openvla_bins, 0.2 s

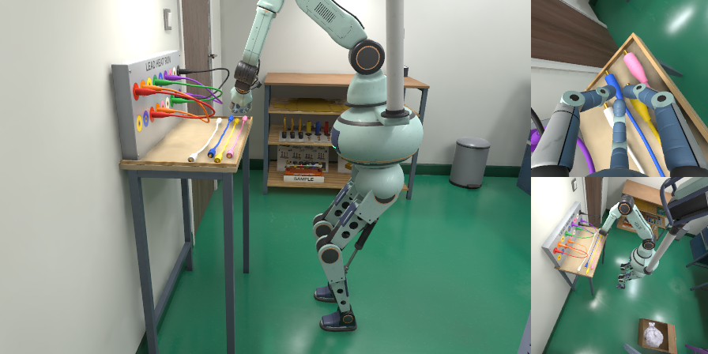R -116 -294 1754, -17 39 90, 14 92 -37, 12, tips 0 -14 146, 12 7 147, -12 7 146. Base. Camera 1245, 1 -93 -36

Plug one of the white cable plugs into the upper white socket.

114 135 138 126 136 133 21 128 128 128 128 128 128 128 128 128 128 128 128
